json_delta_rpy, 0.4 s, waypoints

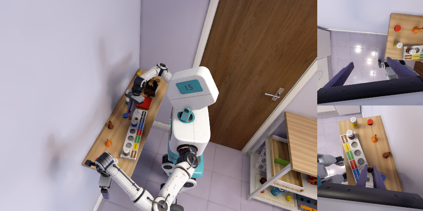R 425 -156 166, 20 29 -94, 83 -56 1, 18. L 441 370 235, 0 0 -100, 0 -100 0, 128. Base. Camera 258 752 1335, -2 -65 -76, -99 -7 9

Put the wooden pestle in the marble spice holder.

{"right": {"position": {"x": -33.9, "y": -54.7, "z": -41.3}, "rotation": {"roll": -0.3, "pitch": 0.8, "yaw": 9.3}, "grip": 0.08}, "left": {"position": {"x": -0.1, "y": 0.0, "z": 0.1}, "rotation": {"roll": 0.1, "pitch": 0.0, "yaw": 0.0}}}
